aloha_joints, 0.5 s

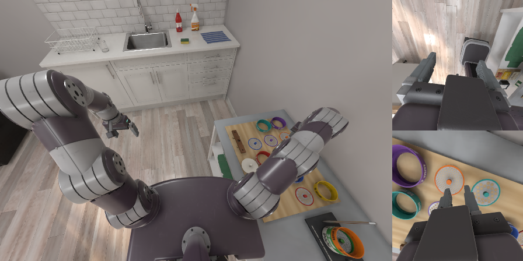R joints 54 64 4 65 0 31 -1, 406 -662 82, 16 -22 -96, -80 -60 0, 30. L joints 23 17 11 110 0 41 -23, 390 330 232, 0 0 -100, 0 -100 0, 94. Torso joints 759. Base. Camera 13 -6 802, 55 -3 -83, -6 -100 0
[0.408, 0.300, 0.200, 1.924, 0.000, 0.718, -0.409, 1.00, 0.940, 1.122, 0.063, 1.140, 0.004, 0.542, -0.021, 0.32, 0.759, 0.000, 0.000, 0.000]

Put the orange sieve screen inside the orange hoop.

[0.409, 0.299, 0.200, 1.925, 0.000, 0.718, -0.409, 1.00, 0.900, 1.276, 0.009, 0.953, -0.003, 0.620, 0.004, 0.32, 0.759, 0.000, 0.000, 0.000]
